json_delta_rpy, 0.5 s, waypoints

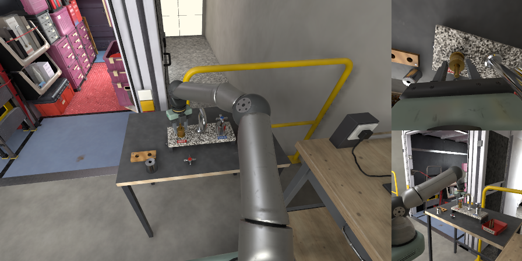R 682 115 102, 0 0 -100, 32 -95 0, 44. Base. Head -8 44. Camera 14 138 737, 71 -10 -70, -15 -99 0

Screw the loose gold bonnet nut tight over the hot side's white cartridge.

{"arm": {"position": {"x": -0.3, "y": 0.8, "z": -0.1}, "rotation": {"roll": 0.0, "pitch": 0.0, "yaw": 8.3}, "grip": 0.00}, "base": {"forward": 0.0, "left": 0.2, "turn_left": 0.0}}
